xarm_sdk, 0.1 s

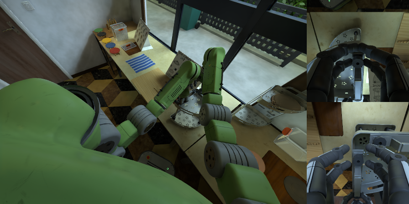R 652 -31 334, 0 0 -100, -44 -90 0, 29, tips 18 -23 147, 18 22 146, -18 23 146, -18 -23 146. L 502 50 322, 0 0 -100, 50 86 0, 0, tips 18 7 143, 18 -5 142, -18 -17 146, -18 17 146. Base. Camera 97 31 899, 47 24 -85, 45 -89 0
right.set_servo_cartesian([652.0, -31.5, 333.8, 180.0, 0.1, -26.1])
right.set_gripper_position(193)
right.move_thumb(18.4, -22.7, 146.7)
right.move_index(18.4, 22.0, 146.4)
right.move_middle(-18.4, 22.7, 146.5)
right.move_ring(-18.4, -22.6, 146.4)
left.set_servo_cartesian([501.6, 50.4, 322.1, -179.9, -0.2, 149.7])
left.set_gripper_position(0)
left.move_thumb(18.4, 6.7, 142.6)
left.move_index(18.4, -5.3, 141.5)
left.move_middle(-18.4, -16.9, 145.7)
left.move_ring(-18.4, 17.4, 146.1)
base.move(0.0, 0.0, 0.0)

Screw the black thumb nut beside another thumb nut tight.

right.set_servo_cartesian([653.5, -23.4, 321.8, 180.0, 0.1, 0.4])
right.set_gripper_position(157)
right.move_thumb(18.4, -17.7, 146.7)
right.move_index(18.4, 17.0, 146.4)
right.move_middle(-18.4, 17.7, 146.5)
right.move_ring(-18.4, -18.6, 146.4)
left.set_servo_cartesian([507.1, 56.0, 321.4, -179.9, -0.2, 122.2])
left.set_gripper_position(42)
left.move_thumb(18.4, 12.7, 145.6)
left.move_index(18.4, -14.3, 145.5)
left.move_middle(-18.4, -13.9, 145.7)
left.move_ring(-18.4, 13.5, 145.1)
base.move(0.1, 0.1, 0.0)
